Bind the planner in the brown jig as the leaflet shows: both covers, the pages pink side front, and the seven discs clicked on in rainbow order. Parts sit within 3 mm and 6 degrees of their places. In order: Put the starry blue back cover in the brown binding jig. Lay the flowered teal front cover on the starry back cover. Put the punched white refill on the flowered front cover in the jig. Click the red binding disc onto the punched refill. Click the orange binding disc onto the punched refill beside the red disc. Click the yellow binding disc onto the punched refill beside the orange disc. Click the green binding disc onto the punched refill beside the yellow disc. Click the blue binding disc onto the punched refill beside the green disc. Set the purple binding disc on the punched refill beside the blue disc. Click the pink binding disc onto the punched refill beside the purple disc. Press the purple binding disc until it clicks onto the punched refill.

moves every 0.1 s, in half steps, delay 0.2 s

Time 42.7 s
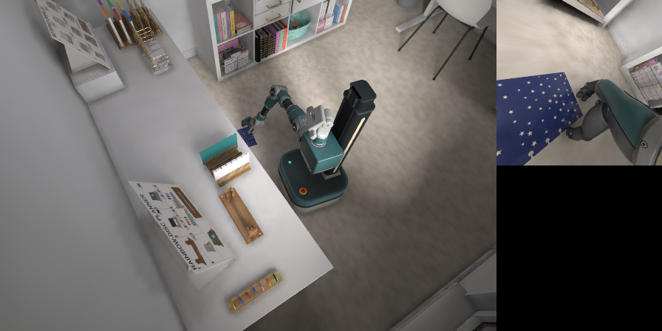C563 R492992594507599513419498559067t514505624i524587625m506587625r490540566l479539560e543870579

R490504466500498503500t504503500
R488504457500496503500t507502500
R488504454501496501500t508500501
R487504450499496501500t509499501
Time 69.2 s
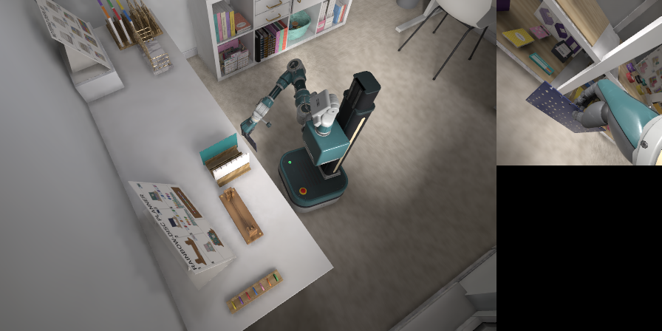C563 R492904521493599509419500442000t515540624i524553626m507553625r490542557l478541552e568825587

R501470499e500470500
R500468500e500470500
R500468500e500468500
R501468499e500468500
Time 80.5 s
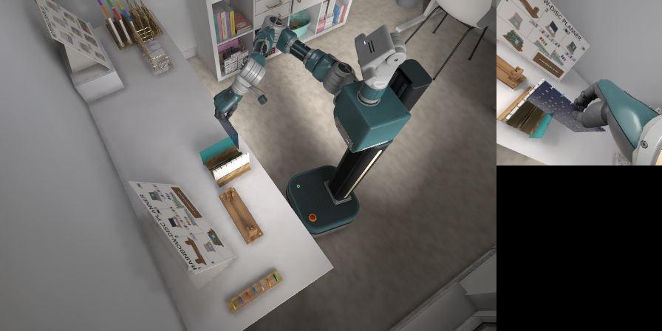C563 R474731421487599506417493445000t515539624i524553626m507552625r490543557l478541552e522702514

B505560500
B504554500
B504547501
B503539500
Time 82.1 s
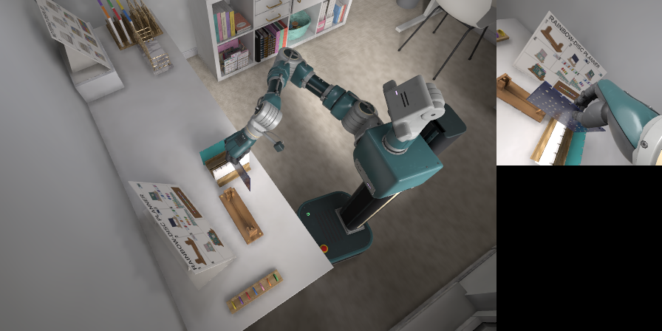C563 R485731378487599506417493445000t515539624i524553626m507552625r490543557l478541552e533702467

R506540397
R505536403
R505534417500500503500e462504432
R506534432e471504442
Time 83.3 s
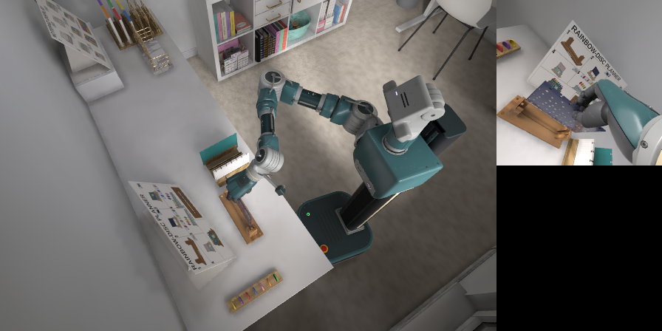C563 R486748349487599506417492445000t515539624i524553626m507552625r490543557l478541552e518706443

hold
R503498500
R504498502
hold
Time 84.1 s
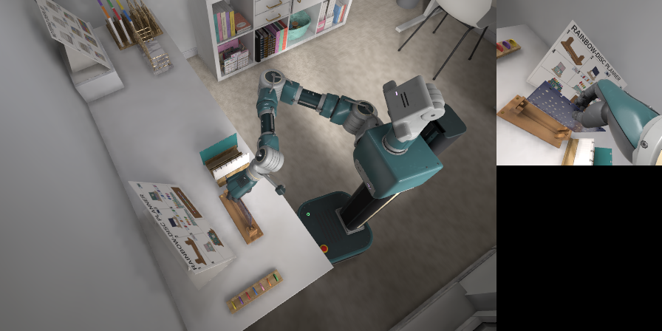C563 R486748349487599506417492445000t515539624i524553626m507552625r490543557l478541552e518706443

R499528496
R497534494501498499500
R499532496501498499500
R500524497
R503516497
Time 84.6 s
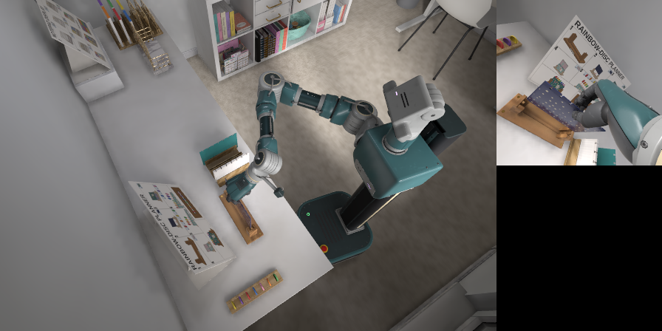C563 R485753348488599507417494444000t515539624i524553626m507552625r490543557l478541552e517708442

R503514497
R504514499
R503510500
hold
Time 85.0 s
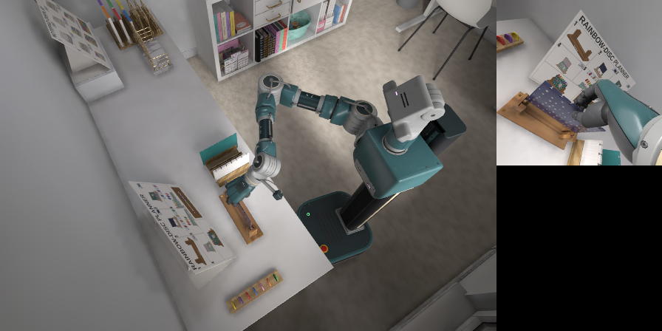C563 R485758348488599508417494444000t515539624i524553626m507552625r490543557l478541552e517710442

hold
hold
R501524499
R501550499e500516500
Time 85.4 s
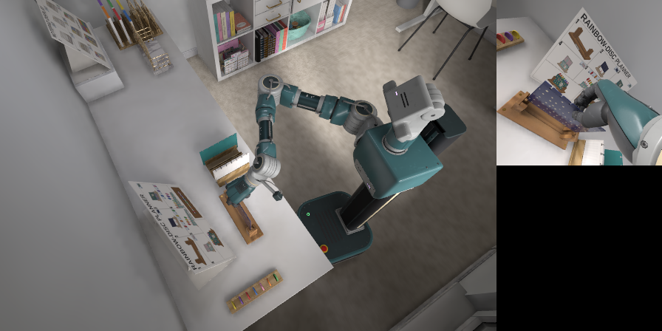C563 R485759348488599508417494444000t515539624i524553626m507552625r490543557l478541552e517711442

R501562499501502499500e499522496
R501556499
R504542499
R503524500t500505499i500498499m499498499
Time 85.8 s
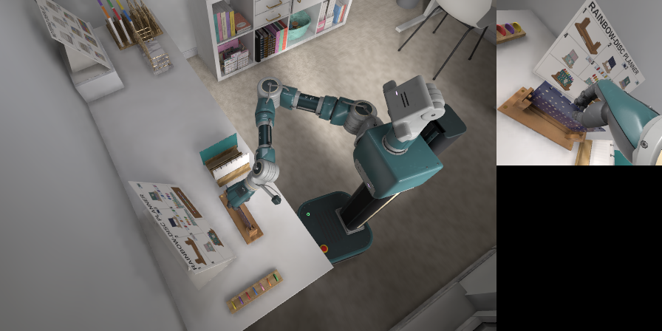C563 R485769348489599508417495445000t515539624i524553626m507552625r490543557l478541552e517714442

R503510500t500502500i500499500m500499500
Rt500499500i500501500m500501500
Ri500501500
Rt500498500i500502500m500502500
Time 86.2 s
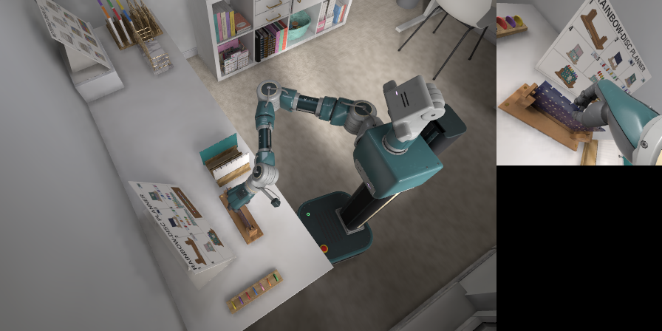C563 R485774348489599508417495445000t515539625i524553626m506553625r490543557l478541552e517717441

Rt500498500i500503500m500503500
Rt500495500i500506500m500506500r500499501l500500501
R503498497i500506500m500506500r500498504l500500503
Rr500500504l500499503
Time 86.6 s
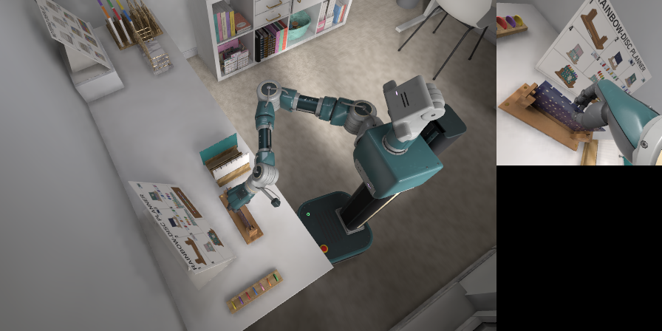C563 R485775349489599508417495445005t515536625i524556626m506556625r490543557l478541552e517718441

Rm500502500r500500504l501497504
Rr500501503l501498503
Rr500500502l501499503
Rr500500502
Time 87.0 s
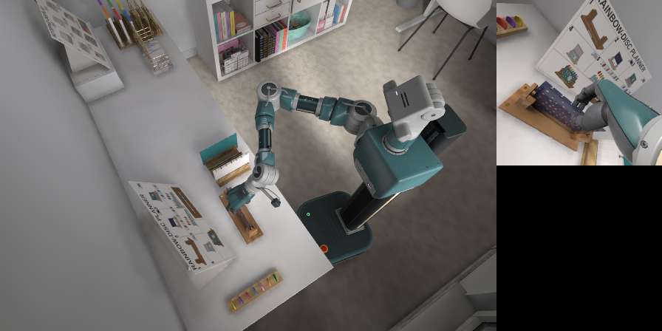C563 R485774348489599508417495445014t515533625i524561626m506561625r490542562l478539556e517718441

hold
Rr500499501l500501501
Rr500499501
hold
R501494499r500499501l500500501
R503464500
R501434504500496500500t500499500m500501500
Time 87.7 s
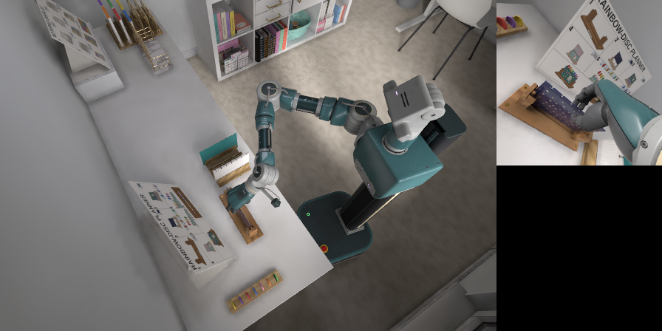C563 R485774348489599508417495445014t515533625i524561626m506561625r490541565l479539559e517718441

R496434522501484501500
R490452545503472500500
R484472569503460500500
R478486583503450500500
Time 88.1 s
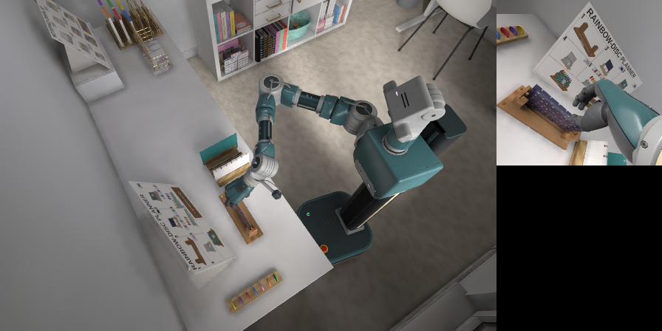C563 R484763352487599508422495438015t515532625i524561626m506562625r490540566l478539560e518713445

R476492590504446502500
R476492590503446503500
R477492587501444501500
R475492588501444501500
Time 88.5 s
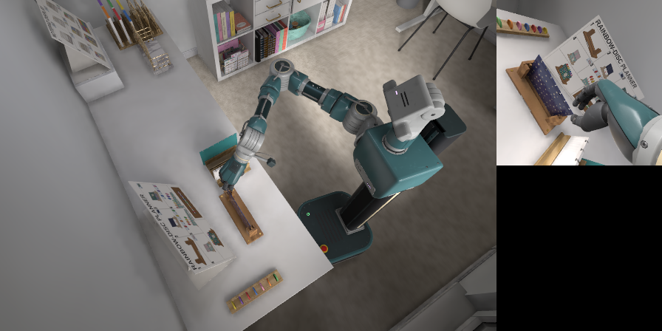C563 R479760370484599505449496414015t515532625i524561626m506562625r490540566l478539560e529712463

R474492589503444503500e530502532
R476492590504444502500e518502519
R478490588503444503500e507504507
R478492588503444503500e500506500
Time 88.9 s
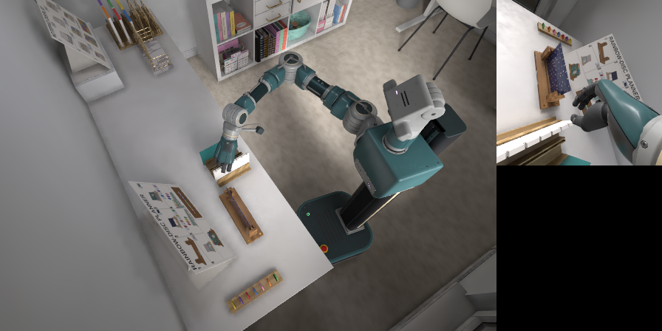C563 R472758389481598499487496401015t515532625i524561626m506562625r490540566l478539560e538712473

R475490588504444502500e486502488
R475492588504444502500e476500476
R477494581504448502500e471500472
R482500569504456502500e469500469
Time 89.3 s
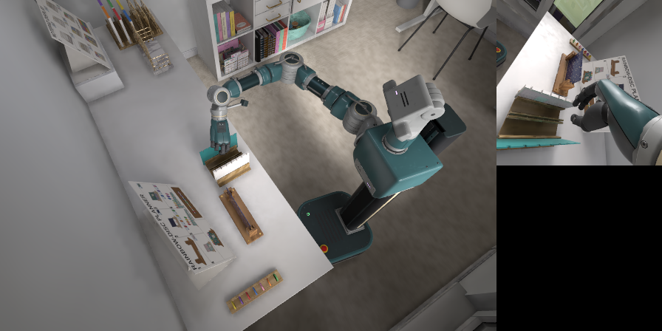C563 R467756409481598492527498404015t515532625i524561626m506562625r490540566l478539560e538713473

R490516545504470502500e474504475
R496528522503482500500
R500524508
R501510501
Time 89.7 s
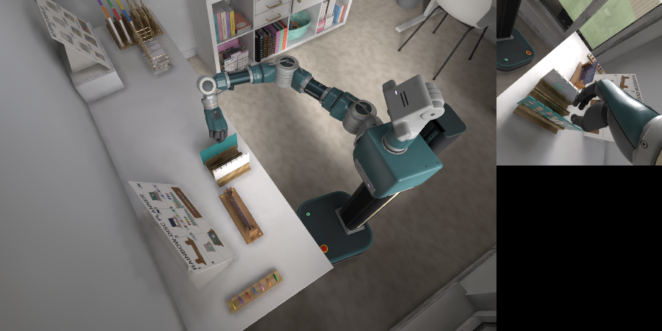C563 R463758422482598488552499415015t515532625i524561626m506562625r490540566l478539560e534713468

R504502499503500500500
hold
hold
R501498499
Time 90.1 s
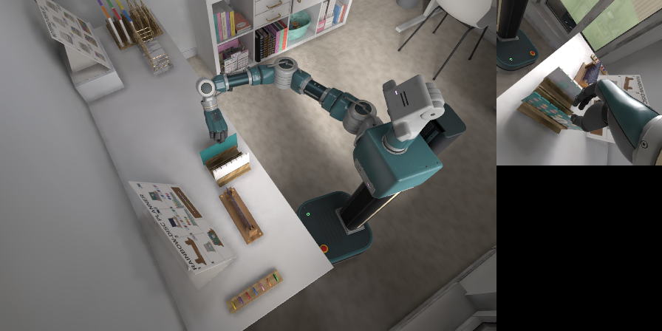C563 R463761422482598488554500416015t515532625i524561626m506562625r490540566l478539560e533714467

hold
hold
R499518499
R494536500500502500500
R494542500
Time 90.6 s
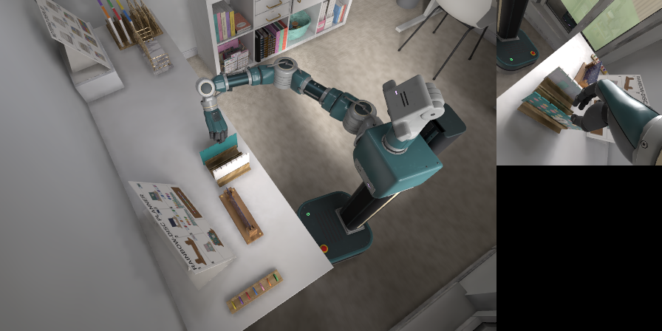C563 R463761422482598489554500416015t515532625i524561626m506562625r490540566l478539560e533714467

R499534499
R503530497
R504524499
R503514500
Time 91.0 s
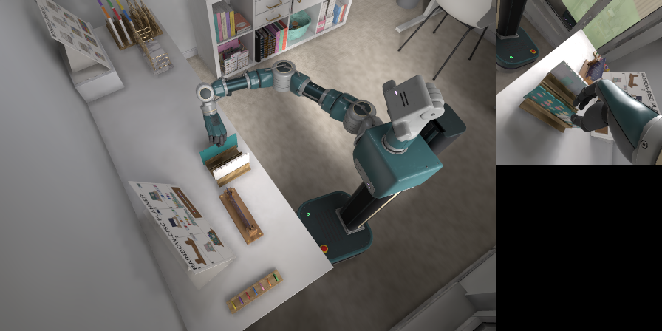C563 R461769422483598489553500415015t515532625i524561626m506562625r490540566l478539560e532717466

R501504499
hold
Rt500505500i500496500m500497500
Rt500507500i500494500m500495500
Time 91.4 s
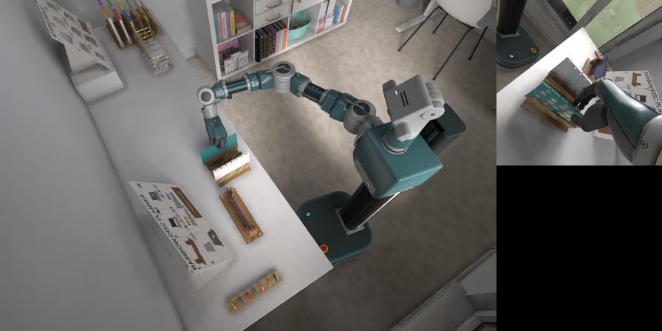C563 R461772422482598489553500415015t515532625i524561626m506562625r490540566l478539560e532718466

Rt500507500i500494500m500495500
Rt500506500i500494500m500495500
Rt500505500i500494500m500495500
Rt500503499i499497499m500495500
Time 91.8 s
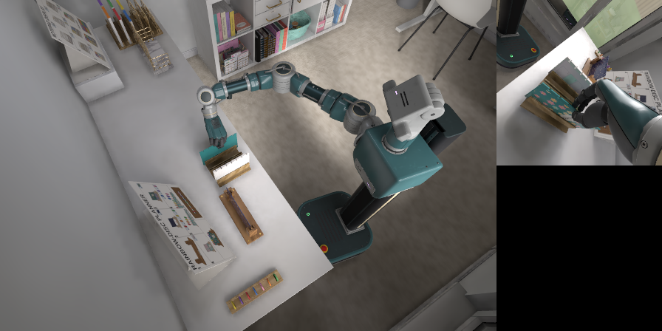C563 R461772422482598489553500415003t515539625i524555626m506557625r490540566l478539560e532718466

Rt500505498i499496498m500499499
Rt501509496i498495497m500499498r500501498l501500498
Rt501512496i499498498m500499498r500500497
R503494500t501511497r500500497l501500497
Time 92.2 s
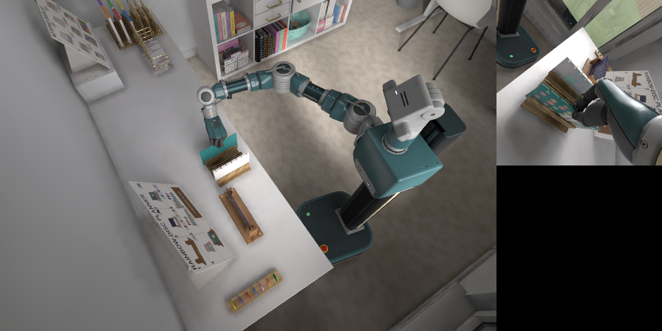C563 R461772422483598489553500415000t515539625i524551626m506553625r490540566l478539560e532718466

R503470500t500510497i500498499r500500497
R504448499r500500497l500500497
R503458497
R503482497r500500497l500500498
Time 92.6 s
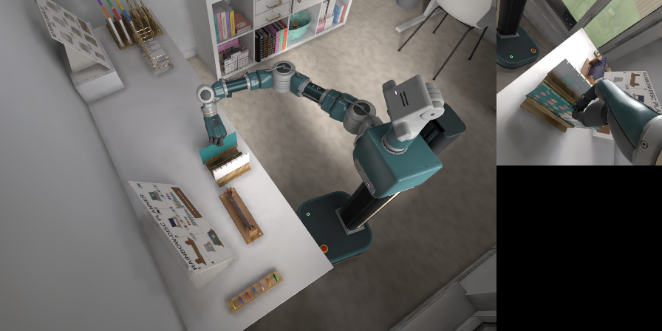C563 R461769423482598489553500415000t515540625i524551626m507553624r490540562l479539556e532718466

hold
Rr500501498l500501498
hold
hold
R504516499r499501499l500501499e497502497
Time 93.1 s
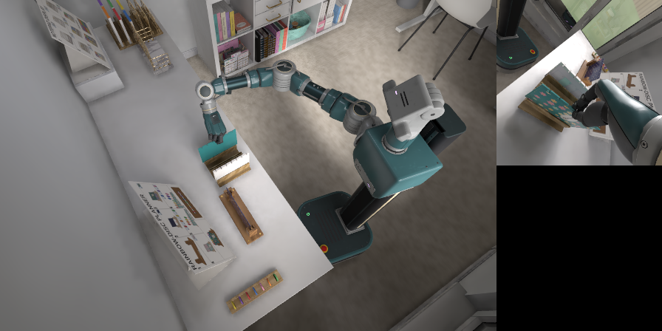C563 R461765422483598489553500415000t515540625i524551626m507553624r490541559l479540553e532716466

R504534499e497504497
R503536500
R501526499t500507498i500501500r500501500
Rt500502499i500499500r501500500
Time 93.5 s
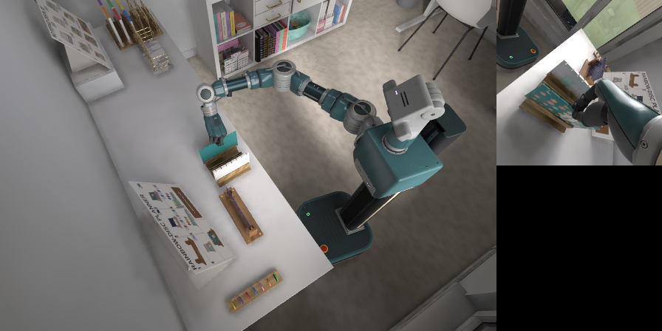C563 R461770423483598489553500415000t515540625i524551626m507553624r490542558l478541552e532716466

Rt500499500i500501500m500501500r500499500
R503498500t500499500i500501500m500502500r500499500
Rt500499500i500502500m500503500
Rt500498500i500505501m500503500
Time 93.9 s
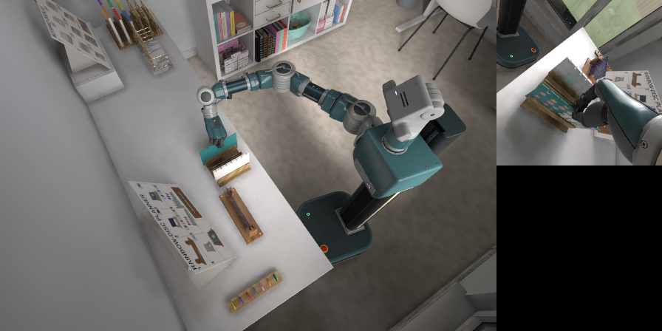C563 R461772422482598489553500415000t515538625i524552626m507553624r490541558l478541552e532718466

Rt500495500i500507500m500505501r500500501l500499501
Rt500497499i500507498r500500503l500499504
Rt500499499i501508499m500502501r500499503l500499503
Ri501504500
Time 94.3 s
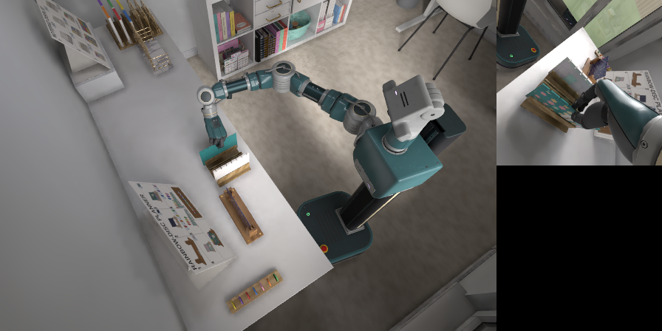C563 R461772423482598489553500415007t515534625i523555626m507558624r490541558l478540553e532718466

Ri500500501r500500502l501500502
Ri500498500r500500502
Rr500500502
Rr500500502l500500502
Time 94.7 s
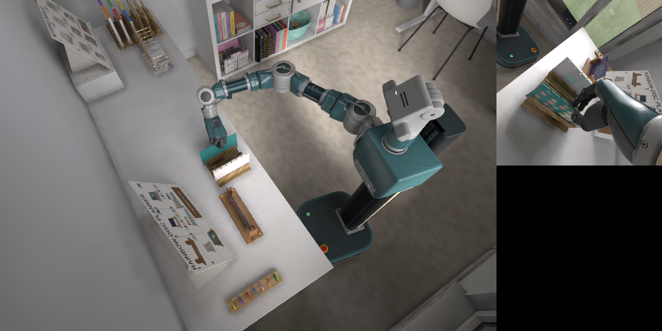C563 R461772423482598489553500415010t515534624i524560626m507559625r490540562l478540556e532718466

Rr500500502
R504500499r500500502l500500502
R504502499r500500502
R503504497
Rl500499501
hold
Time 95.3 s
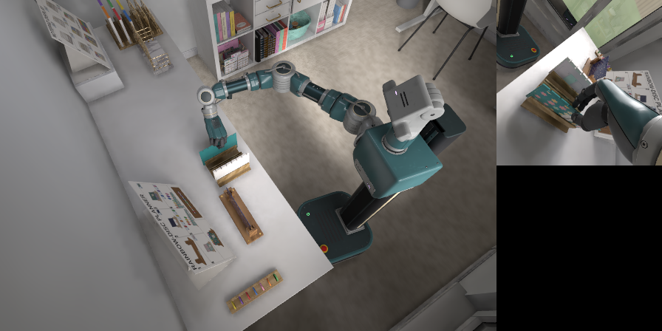C563 R461773423482598489553500415010t515534624i524559626m507559625r490540565l478540559e532718466

R503498500t500502500i500497500m500498500
Rt500504500i500495500m500495500
Rt500504500i500494500
Rt500504500i500494500m500495500
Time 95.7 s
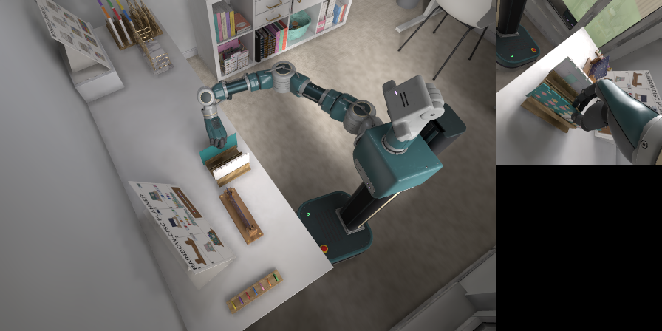C563 R461773422482598489553500415007t515535624i524557626m507558625r490540566l478539560e532718466

Rt500504500m500495500
Rt500502500i499497499m499500500
Rt500506498i498496498m499499499r500500498l501501498
Rt501507497m500499498r500500497
